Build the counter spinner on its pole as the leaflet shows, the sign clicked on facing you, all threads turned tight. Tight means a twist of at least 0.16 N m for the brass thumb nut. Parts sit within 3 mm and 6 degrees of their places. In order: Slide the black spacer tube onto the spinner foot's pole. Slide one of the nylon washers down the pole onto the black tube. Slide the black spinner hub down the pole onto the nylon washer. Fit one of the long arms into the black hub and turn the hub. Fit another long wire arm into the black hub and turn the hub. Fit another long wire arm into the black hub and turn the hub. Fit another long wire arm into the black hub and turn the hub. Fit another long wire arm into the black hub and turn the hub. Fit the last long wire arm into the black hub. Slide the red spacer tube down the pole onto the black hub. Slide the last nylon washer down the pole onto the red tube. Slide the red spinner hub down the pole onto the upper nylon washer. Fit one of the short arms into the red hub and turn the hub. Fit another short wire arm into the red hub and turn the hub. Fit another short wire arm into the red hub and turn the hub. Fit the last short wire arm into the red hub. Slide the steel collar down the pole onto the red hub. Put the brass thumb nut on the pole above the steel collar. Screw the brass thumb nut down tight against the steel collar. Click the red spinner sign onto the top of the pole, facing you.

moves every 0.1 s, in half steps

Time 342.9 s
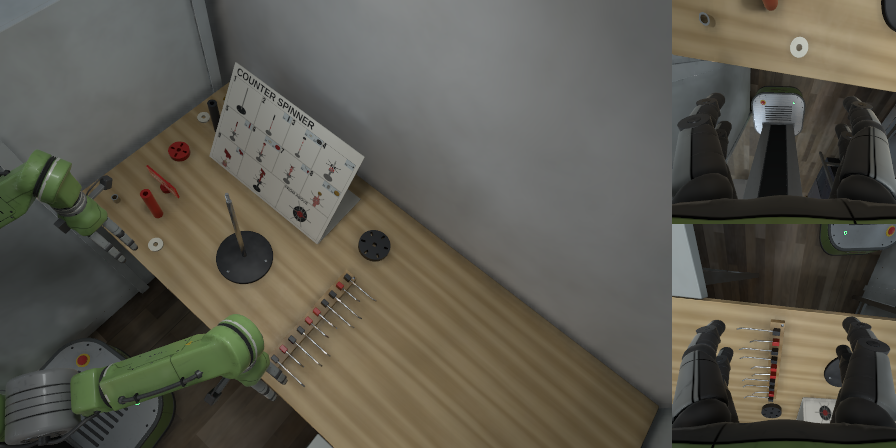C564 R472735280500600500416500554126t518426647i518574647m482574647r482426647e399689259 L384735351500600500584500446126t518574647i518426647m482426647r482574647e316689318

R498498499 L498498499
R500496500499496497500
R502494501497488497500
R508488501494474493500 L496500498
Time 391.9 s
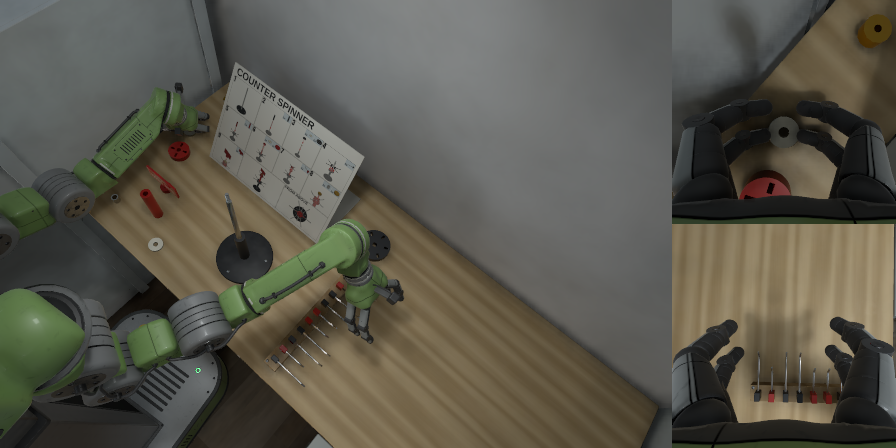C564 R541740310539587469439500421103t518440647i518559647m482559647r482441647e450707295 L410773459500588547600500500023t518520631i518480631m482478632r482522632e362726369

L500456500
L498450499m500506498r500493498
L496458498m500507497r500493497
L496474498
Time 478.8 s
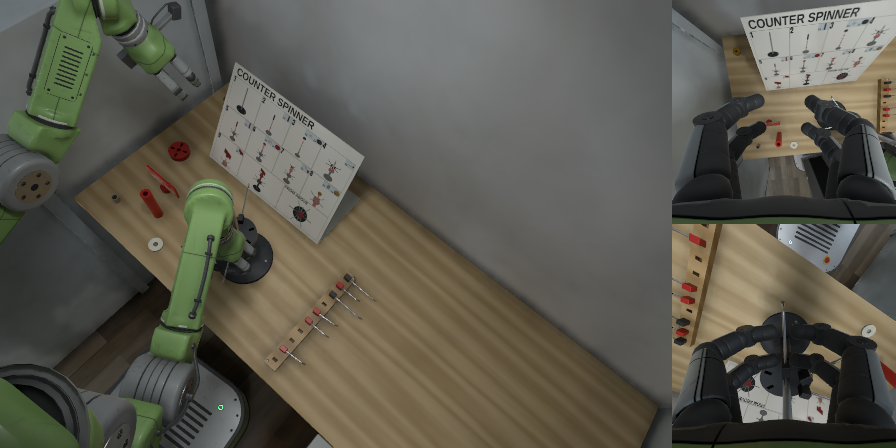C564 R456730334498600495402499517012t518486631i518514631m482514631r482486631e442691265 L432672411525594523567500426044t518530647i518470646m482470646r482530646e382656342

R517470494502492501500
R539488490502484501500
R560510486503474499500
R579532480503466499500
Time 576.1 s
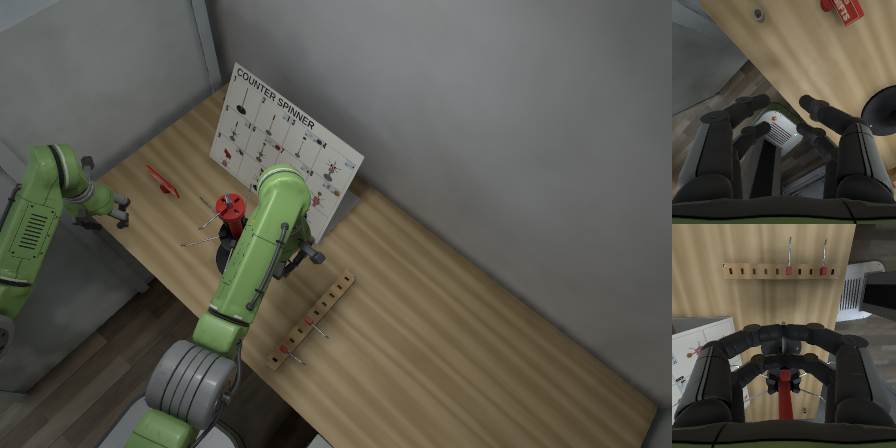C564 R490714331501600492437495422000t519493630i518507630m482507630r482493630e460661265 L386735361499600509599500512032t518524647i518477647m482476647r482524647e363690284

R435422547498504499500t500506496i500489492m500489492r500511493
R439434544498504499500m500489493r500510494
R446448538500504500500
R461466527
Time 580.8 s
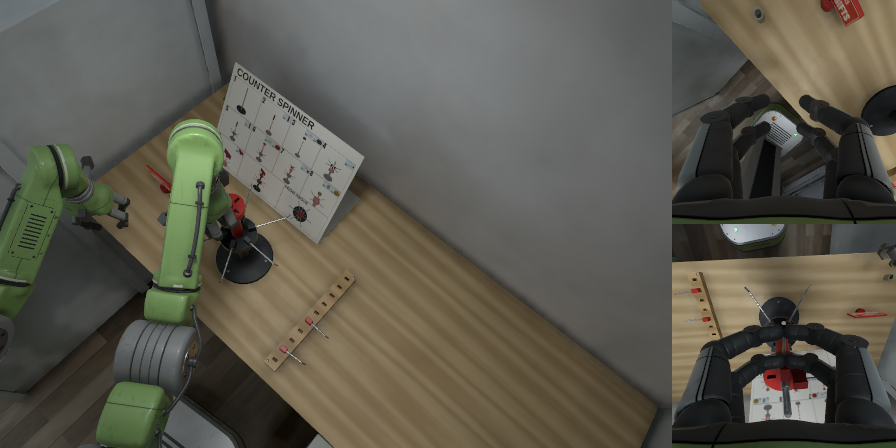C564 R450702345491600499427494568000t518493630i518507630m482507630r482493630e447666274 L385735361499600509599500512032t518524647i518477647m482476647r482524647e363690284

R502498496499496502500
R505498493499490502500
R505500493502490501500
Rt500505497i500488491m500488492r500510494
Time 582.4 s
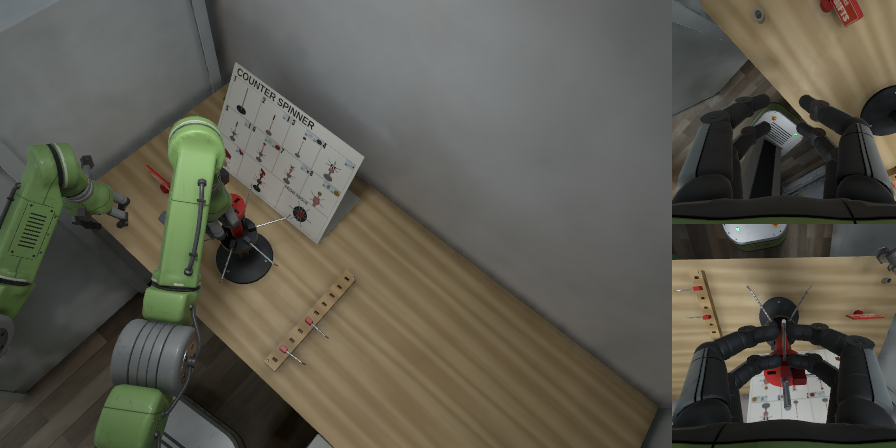C564 R451699345490600499424493565009t518488630i518512630m482512630r482488630e447662273 L386735362499600509599500512032t518524647i518477647m482476647r482524647e363689284

R511466489503496503500e507466492
R518468482506492507500e514476482
R535484467511482509500i500501500e523496464
R551504454515472511500e532510448
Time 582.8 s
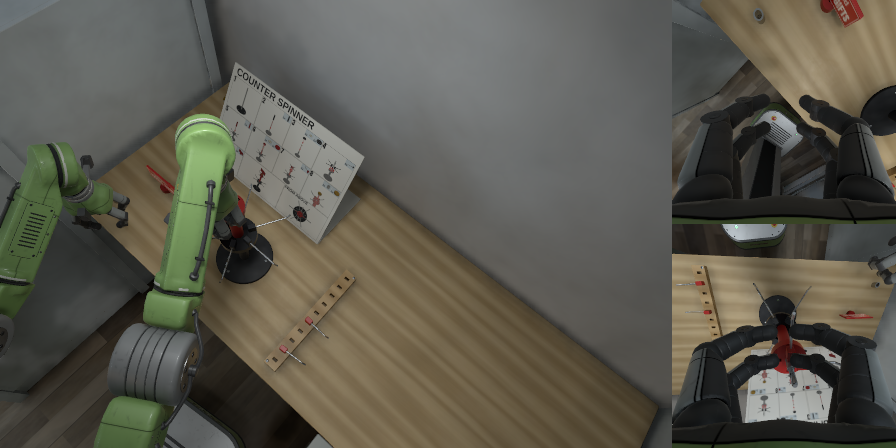C564 R454694342486599503420487559011t518486631i518513631m482514630r482487630e450658269 L385735362499600508599500512032t518524647i518477647m482476647r482524647e363689284

R565526447517462511500e535520441
R575540444519454508500e534526443 L502498496
R578552447517450500500
R575558453513448495500
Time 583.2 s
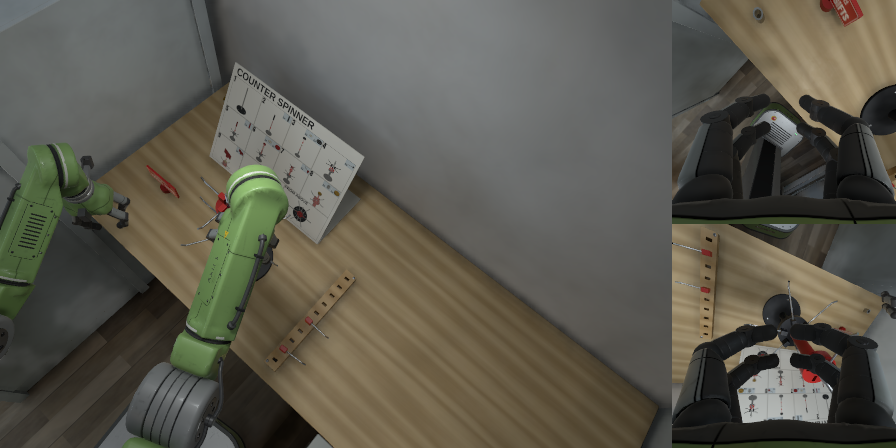C564 R469701331479597510407477529012t518486631i518514630m482514630r482487630e456664256 L386734361499600509599500512032t518524647i518477647m482476647r482524647e363689284

R572562456510448491500
R569566459507448488500
R566574460505450487500
R562578460503450486500
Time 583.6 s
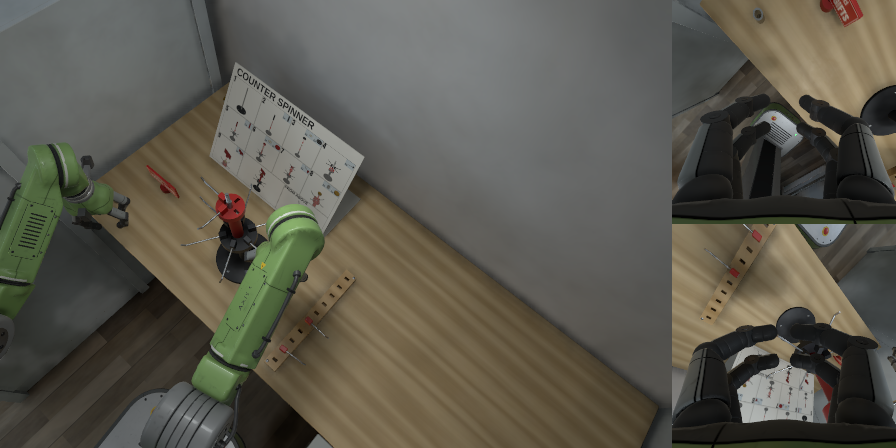C564 R484716323482598509402483490012t518486631i518514630m482514630r482487630e460669250 L386735361499600509599500512032t518524647i518477647m482476647r482524647e363689284

R559580461502452484500
R556584463500452483500
R552588463498454484500
R549590464496456483500
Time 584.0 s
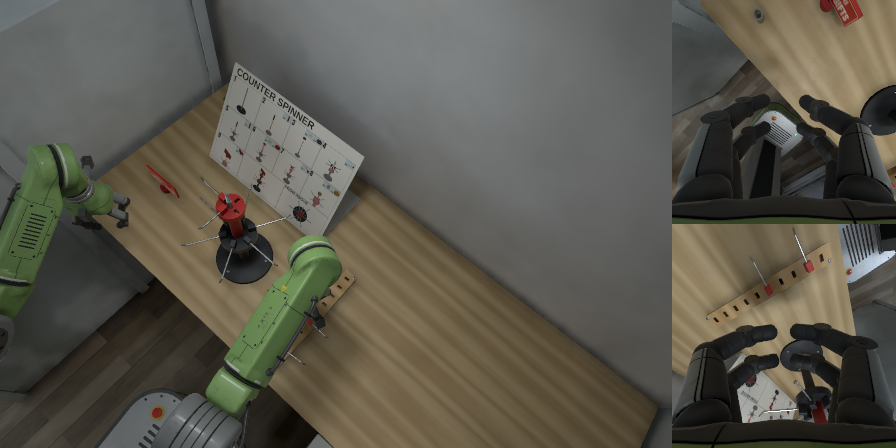C564 R496732316489599505409492460012t518486631i518514630m482514630r482486630e463675247 L386734361499600509599500512032t518524647i518477647m482476647r482524647e363689284

R547594465494456483500
R544592466493458484500
R539586468493462486500
R530574473495470487500
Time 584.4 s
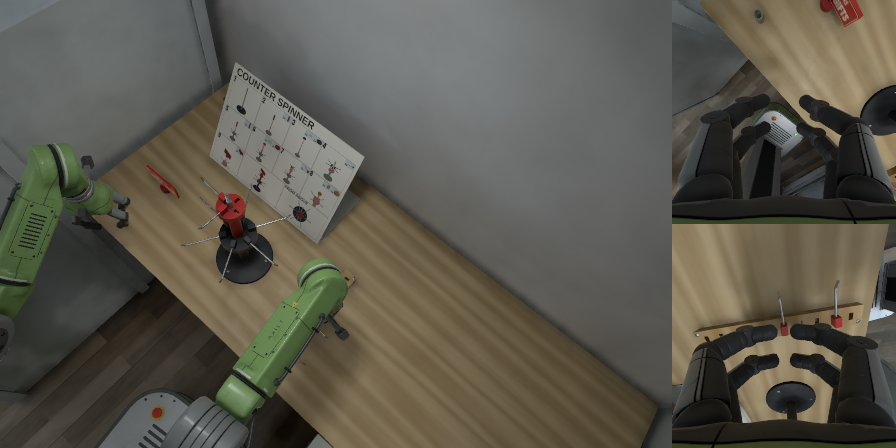C564 R506752309499600498425498434012t518486631i518514630m482514630r482486630e464680246 L386735361499600509599500512032t518524647i518477647m482476647r482524647e363689284

R521554480497478490500
R512530487499486493500
R505512493
R500504496
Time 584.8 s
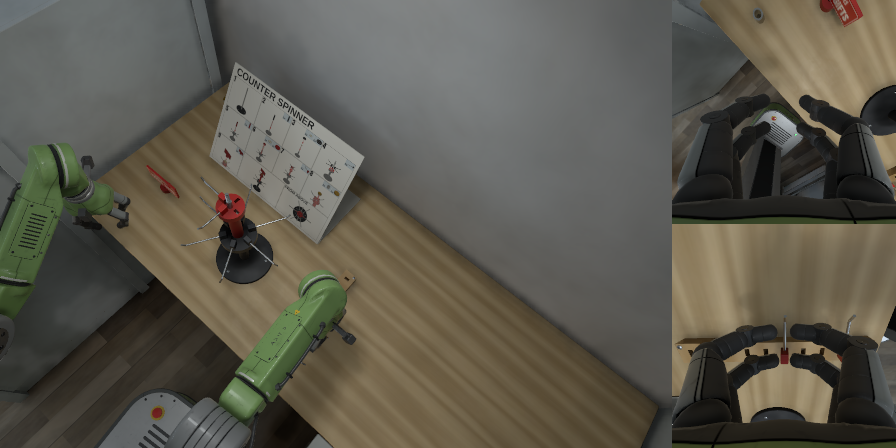C564 R510762306505600496436500423012t518486631i518514630m482514630r482486630e465682246 L386734361499600509599500512032t518524647i518477647m482476647r482524647e363689284

hold
hold
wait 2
R500500500
hold
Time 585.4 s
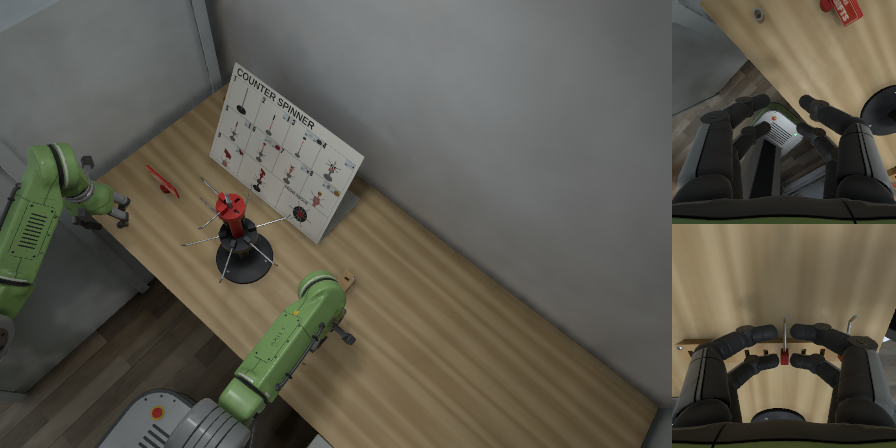C564 R510762306505600496436500423012t518486631i518514630m482514630r482486630e465682246 L386735361499600509599500512032t518524647i518477647m482476647r482524647e363689284

R498500499
hold
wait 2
R499502497
R499508497502502501500
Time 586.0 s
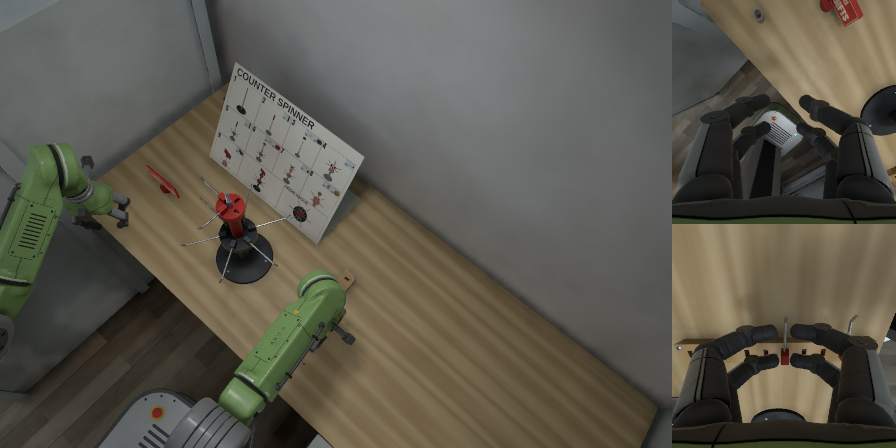C564 R510763306505600496436500423012t518486631i518514630m482514630r482486630e465683246 L386735361499600509599500512032t518524647i518477647m482476647r482524647e363689284

R499518497503504503500
R497524497503506503500
R496524498
R497524497502502501500
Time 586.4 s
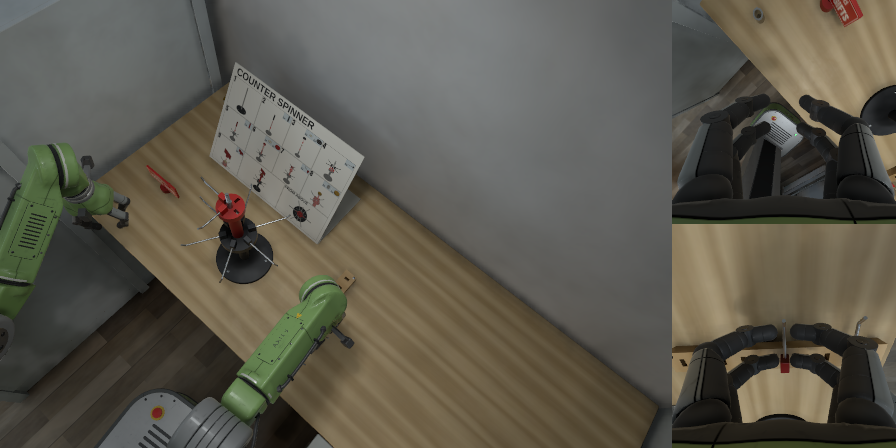C564 R510768306503600497433500425012t518486631i518514630m482514630r482486630e465684246 L386735361499600509599500512032t518524647i518477647m482476647r482524647e363689284

R498516499
R499510497
R499504497
hold
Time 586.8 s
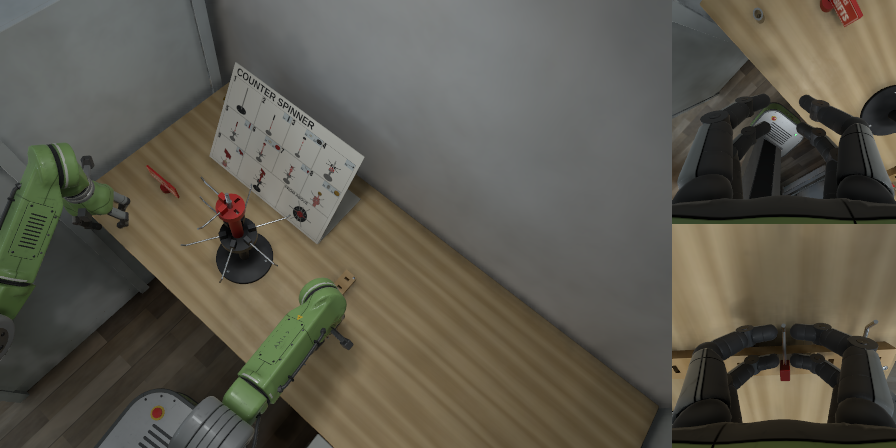C564 R510770306503600498433500426012t518486631i518514630m482514630r482486630e466684246 L386735361499600509599500512032t518524647i518477647m482476647r482524647e363689284

hold
Rt500503499i500497500m500498500r500502500
Rt500505499i500495500m500496500r500504500
Rt500505500
Rt500504500i500495500m500496500r500504500
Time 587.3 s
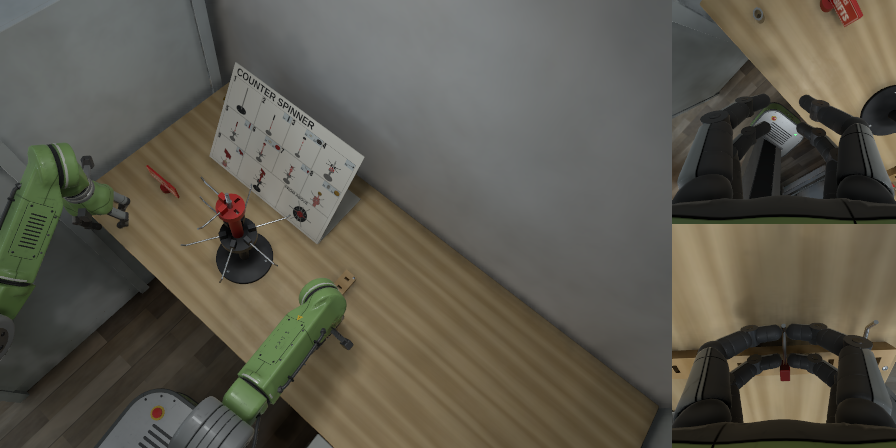C564 R510770306503600498433500426003t518491630i518510630m482511630r482490630e466684246 L386735361499600509599500512032t518524647i518477647m482476647r482524647e363689284

Rt500503500i500495500m500496500r500504500
Rt500503500i500495500m500496500r500504500
Rt500498500i500501500m500496501r500504501
Rt500501499i500496498m500498499r500503499
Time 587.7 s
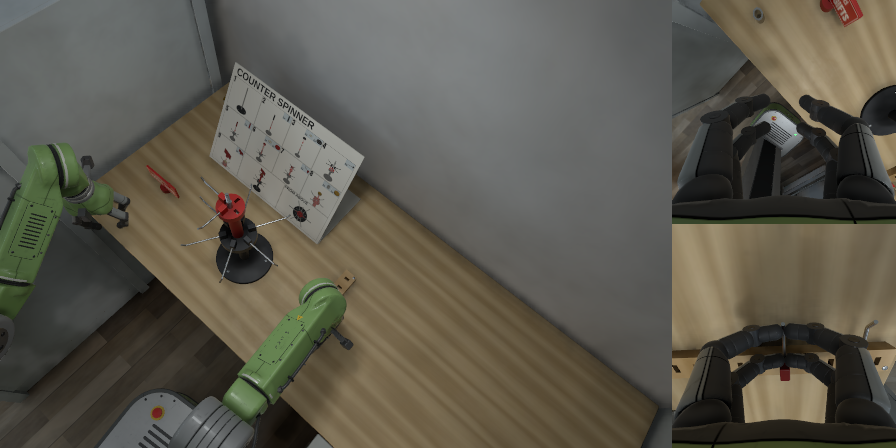C564 R510770306503600498433500426001t518491631i518508631m482508631r482493631e466684246 L386734361499600509599500512032t518524647i518477647m482476647r482524647e363689284

Rt500506495i500489493m500491494r500509494
Rt500504498i500494496m500495496r500505496
Ri500495497
Ri500494496
Rt500504498i500493496m500494497r500506496
Rt500505497i500492495m500494496r500507495
Ri500491495m500493496r500508495
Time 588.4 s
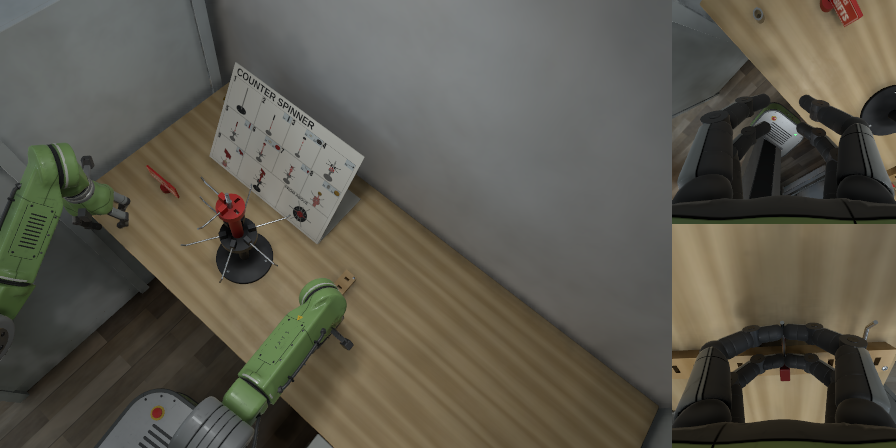C564 R510770306503600498433500426000t518492630i518507630m482507630r482493630e466684246 L386734361499600509599500512032t518524647i518477647m482476647r482524647e363689284

R498498499t500506496i500491494m500492495
R498492499i500490494m500491495r500509494
R498482499t500507496i500489493m500490494r500510494
R498466499t500507495i500488492r500511493
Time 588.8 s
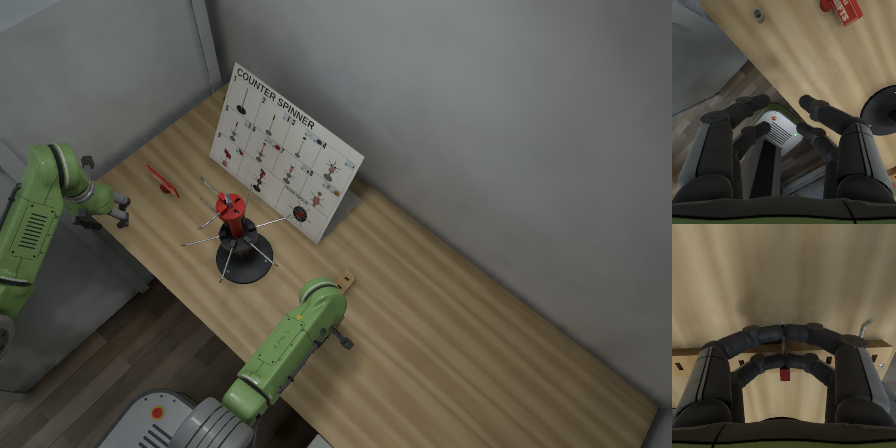C564 R510768306503600498433500426000t518492630i518507630m482507630r482493631e465684246 L386735361499600509599500512032t518524647i518477647m482476647r482524647e363689284

R498454499t500508495i500487492m500489493
R498454499i500486491r500512492
R501462498t501509494i500486490m500488492r500513491
R501478498i500485489m500487491r500514490
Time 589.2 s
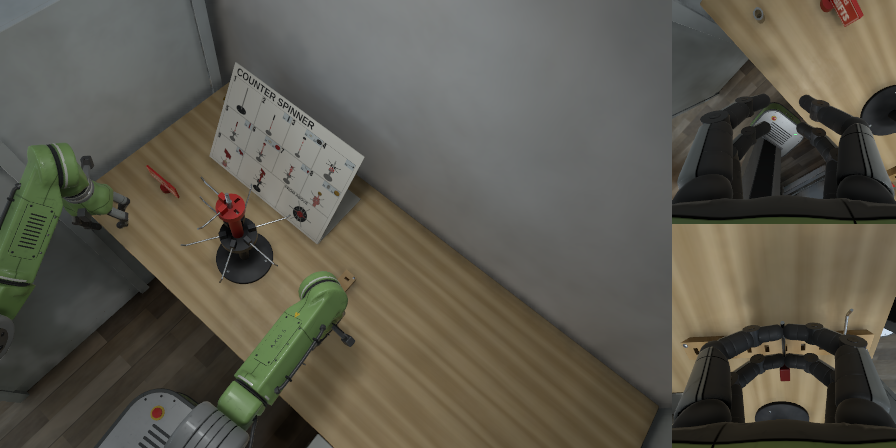C564 R510759306503600498433501426000t518492630i518507630m482507630r482493630e464683245 L386734361499600509599500512032t518524647i518477647m482476647r482524647e363689284

Rt500508495i500487491m500489493r500512492
hold
hold
R495488502
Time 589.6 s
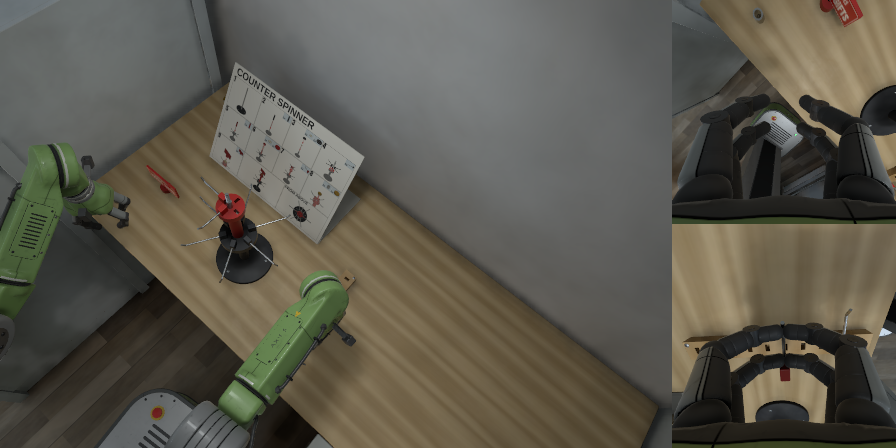C564 R510759306503600498433500426000t518492630i518507630m482507630r482493630e464682245 L386735361499600509599500512032t518524647i518477647m482476647r482524647e363689284

R488474508
R479452520498500499500
R472436527
R463418537496502498500t500508494i500486491m500488493
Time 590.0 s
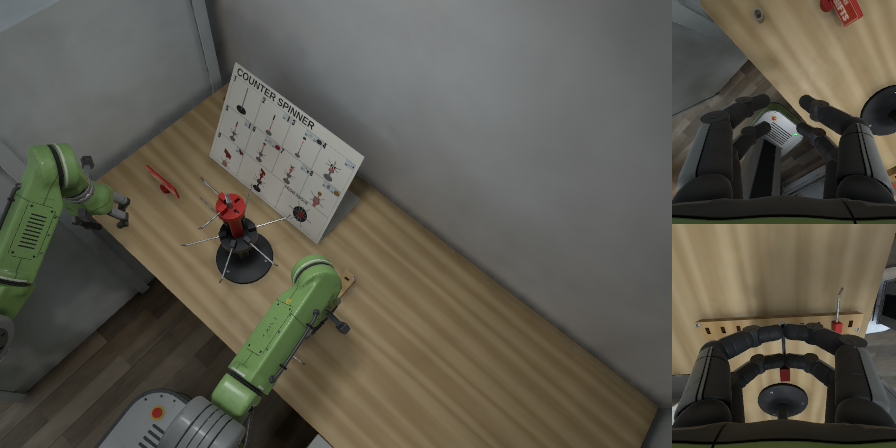C564 R505748311504600497433500426000t518492630i518507630m482507630r482493630e463680246 L386734361499600509599500512032t518524647i518477647m482476647r482524647e363689284

R457410541t500510493i500484489m500487491r500514491
R455404542496500498500t500511492i500483487m500485490r500516489
R453404541i500482487
R450404542498500499500
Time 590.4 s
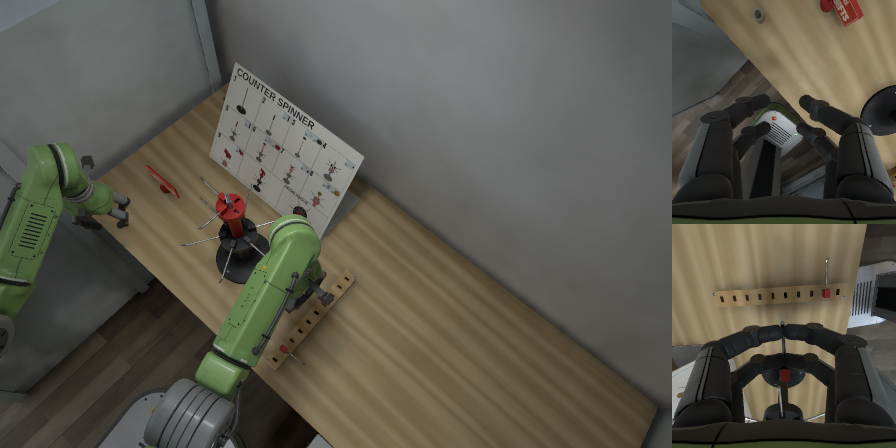C564 R496728320505600495433500426000t518492630i518507630m482507630r482493630e460672252 L386735361499600509599500512032t518524647i518477647m482476647r482524647e363689284

R450408544496502498500e487438542
R449410546
R448410548496500498500t501510493i500484489m500487492r500514491
R445416551496500498500t501508494i500487491m500489494r500511493
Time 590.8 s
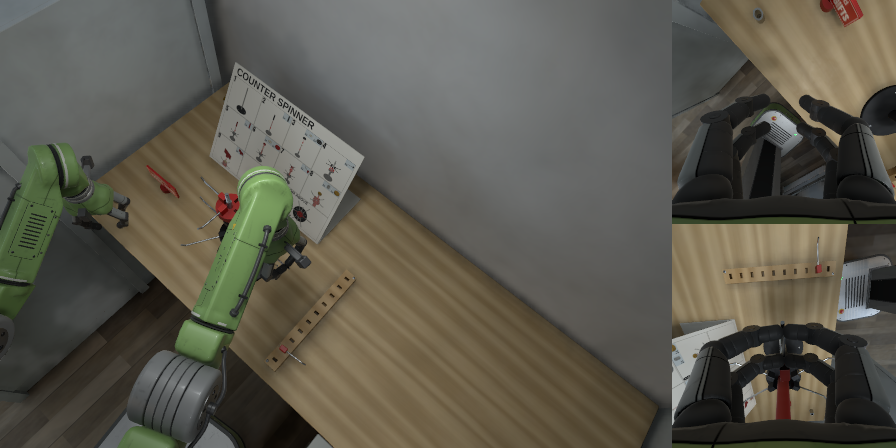C564 R486712329507600493432499427000t518492630i518507630m482507630r482493630e457659261 L386735361499600509599500512032t518524647i518477647m482476647r482524647e363689284

R443422555496500498500
R448434554t500508494
R454446548498502499500
R466466536
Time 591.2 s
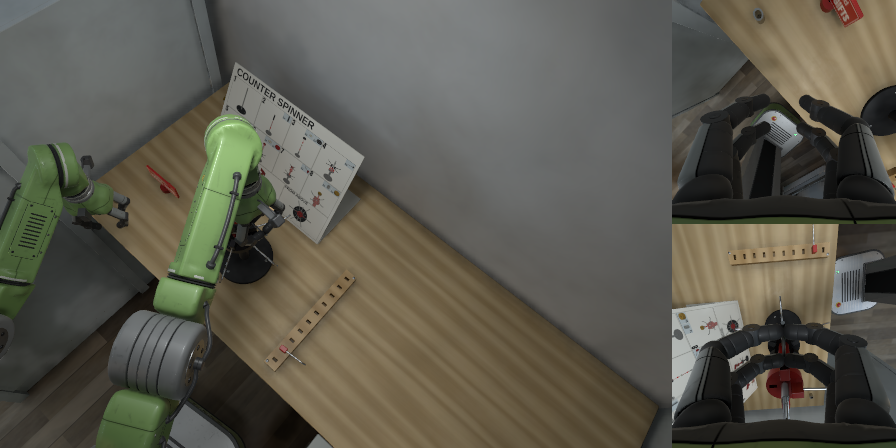C564 R474697342508599490431498427000t519492630i518507630m482507630r482493631e453647272 L386735362499600509599500512032t518524647i518477647m482476647r482524647e363689284

R480480522e493488527
R493490508e498500514
Re500502506
hold
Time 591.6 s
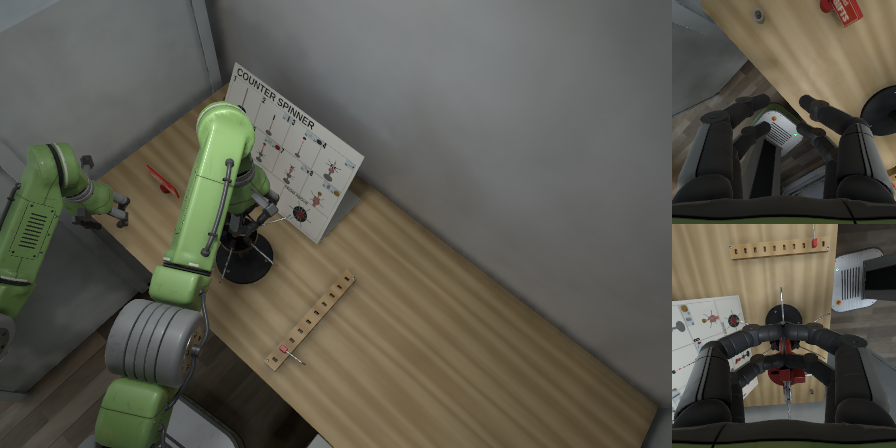C564 R472695344508599490431498427000t519492630i518507630m482507630r482493631e452645275 L386734361499600509599500512032t518524647i518477647m482476647r482524647e363690284

hold
hold
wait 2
R502500494
R502500494
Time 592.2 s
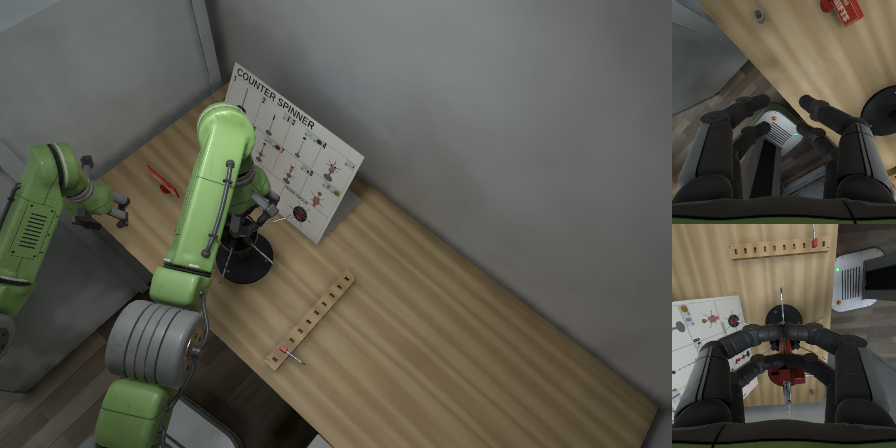C564 R472695344507599491431498427000t519492630i518507630m482507630r482493631e452645275 L386735362499600509599500512032t518524647i518477647m482476647r482524647e363690284

hold
hold
R496500500498498499500
R492502503497498501500
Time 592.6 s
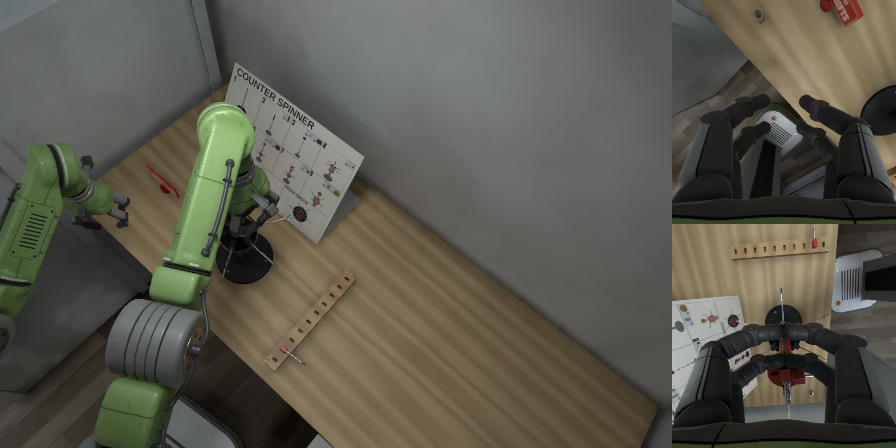C564 R472696344508599490432498427000t519492630i518507630m482507630r482493631e452645275 L386735361499600509599500512032t518524647i518477647m482476647r482524647e363690284

R489504506496498505500
R489504506498498506500
R494506504498498504500
R498508499
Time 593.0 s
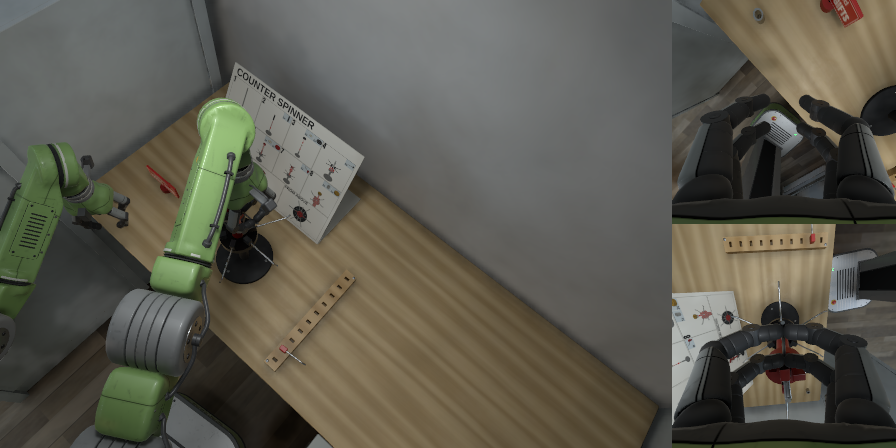C564 R470697346505599487433494426000t519492630i518507630m482507630r482493631e452643278 L386735362499600509599500512032t518524647i518477647m482476647r482524647e363690284

R500508496
R500506496
hold
hold
hold
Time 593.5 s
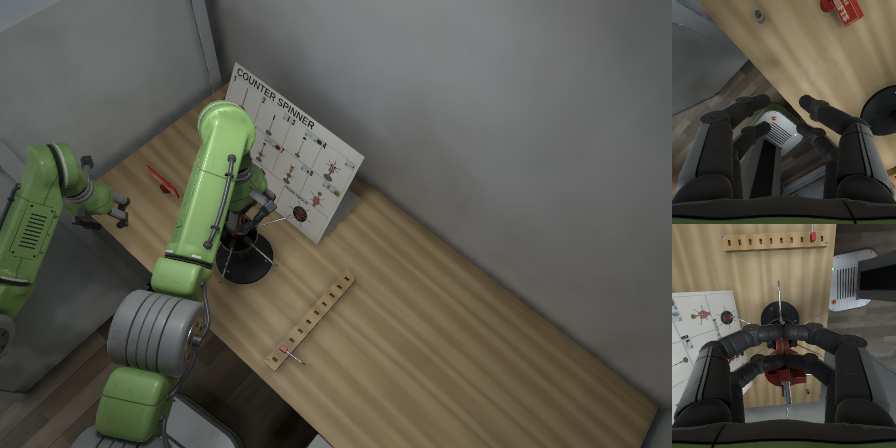C564 R470699346505599488433494426000t519492630i518507630m482507630r482493631e452644278 L386735361499600509599500512032t518524647i518477647m482476647r482524647e363690284

R502504496i501486490m501490494r501511493
R500508494
R499510493500506500500
R495510491500516500500
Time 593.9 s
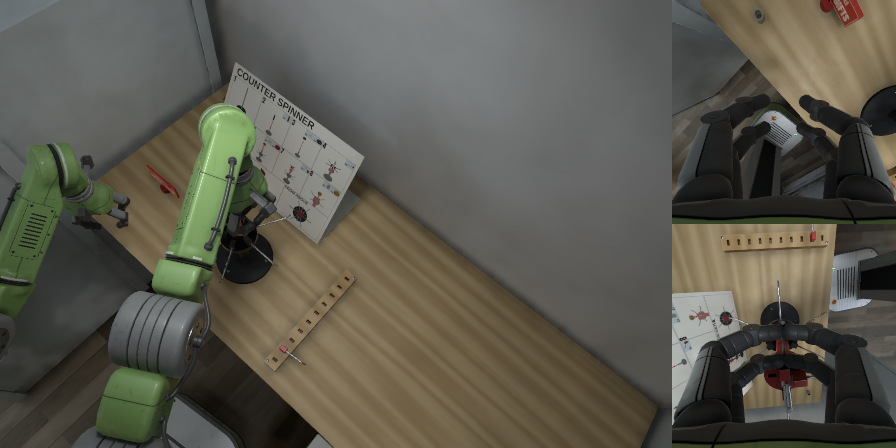C564 R470700346505599488432494427000t519492630i518507630m482507630r482493631e452646278 L386735361499600509599500512032t518524647i518477647m482476647r482524647e363690284

R488506487500534500500
R482502482500548500500
R478502480500554500500t499509493i501485489m501488493r501513492
R476502484500558500500t499511492i501483487m501487491r501514491
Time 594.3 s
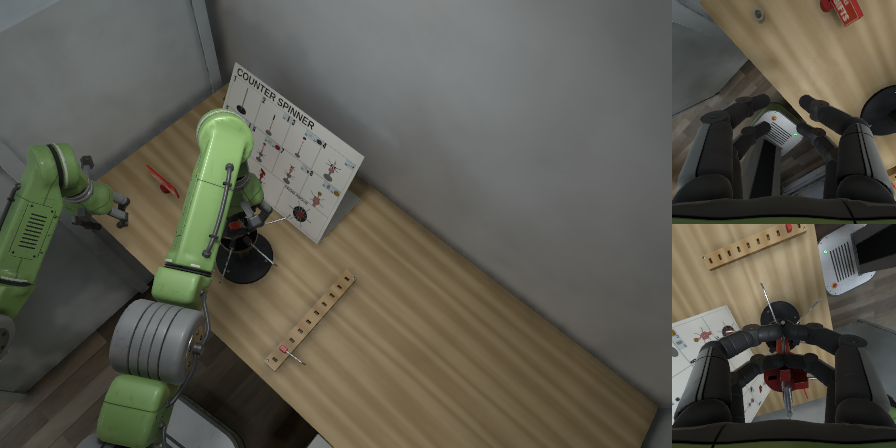C564 R467701344501599487416494447000t519492630i518507630m482507630r482493631e451649276 L386735361499600509599500512032t518524647i518477647m482476647r482524647e363690284

R476500486500558500500t499512491i501481485m501485490r501516489
R472500489499558502500i501482485m501485490r501516489e495506496
R473500493499558502500m501485490r501516489e496496494
R472500495499558502500i501481486m501485491r501516490e495496496
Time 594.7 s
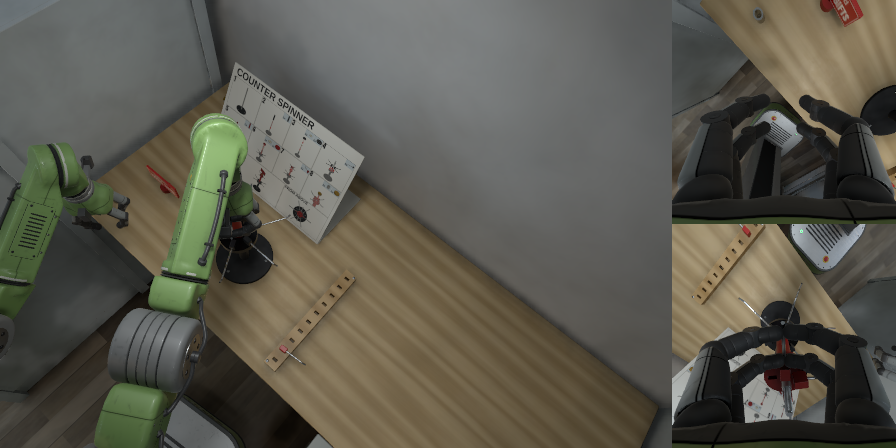C564 R461701342495599488401494491000t517492630i518507630m482507630r482493630e450652274 L386734361499600508599500512032t518524647i518477647m482476647r482524647e363689284

R473500498500556500500e494504500
R471500501500556500500e494508498
R472500504500558500500e496508500
R474500507499558502500e496508500
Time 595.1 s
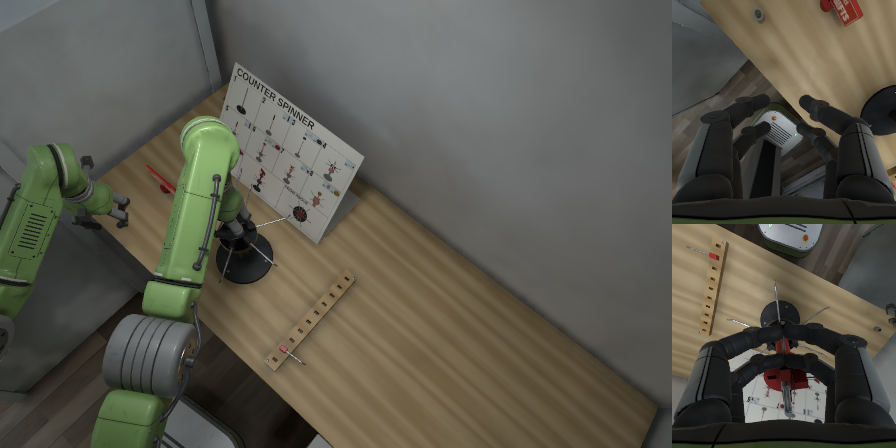C564 R455701342491599492406494533000t517492630i518507630m482507630r482493631e448653273 L386734361499600509599500512032t518524647i518477647m482476647r482524647e363690284

R477502510499556502500e495514507 Le501500503
R478502511499552502500
R484500508500542500500
R489502506500528500500
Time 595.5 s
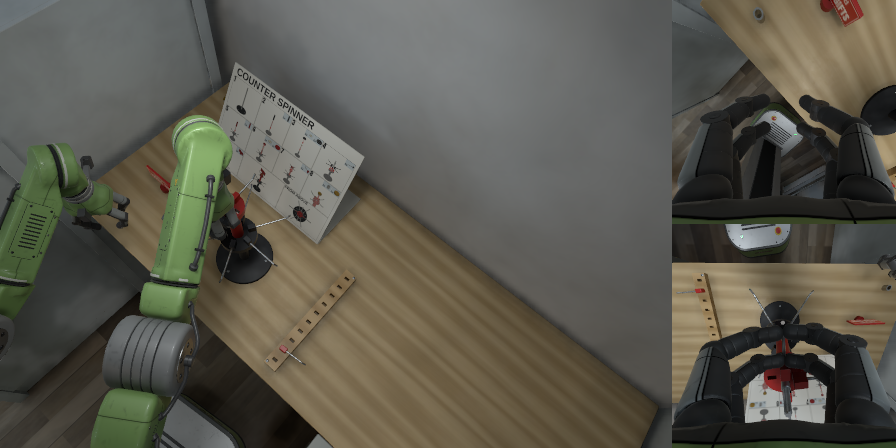C564 R450701345488599495425494566000t517492630i518507630m482507630r482493631e447656273 L386734361499600509599500512032t518524647i518477647m482476647r482524647e363690284

R497502501500510500500
R502500496499496502500
R505500493499490502500
R504502495500490500500
